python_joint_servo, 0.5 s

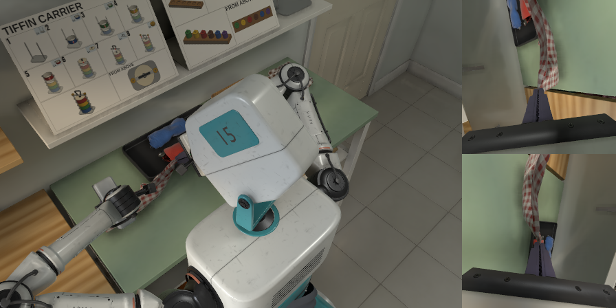R joints 117 28 -98 127 -110 87 12, 466 -77 1002, 67 -2 -74, 74 -2 67, 2. L joints 123 53 -107 135 -111 76 -7, 474 185 1000, 66 -2 -75, -75 2 -66, 2. Torso joints 290. Base. Camera -255 375 1942, 50 -46 -74, -67 -74 0
right.servo_j([2.044, 0.485, -1.718, 2.217, -1.912, 1.520, 0.212])
right.gripper.move(0.002)
left.servo_j([2.147, 0.934, -1.866, 2.358, -1.932, 1.326, -0.114])
left.gripper.move(0.002)
torso.move(0.290)
base.move(0.000, 0.000, 0.000)

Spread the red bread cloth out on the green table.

right.servo_j([2.198, 0.547, -1.634, 2.356, -1.839, 1.603, 0.259])
right.gripper.move(0.000)
left.servo_j([2.304, 0.914, -1.773, 2.470, -1.858, 1.422, -0.009])
left.gripper.move(0.000)
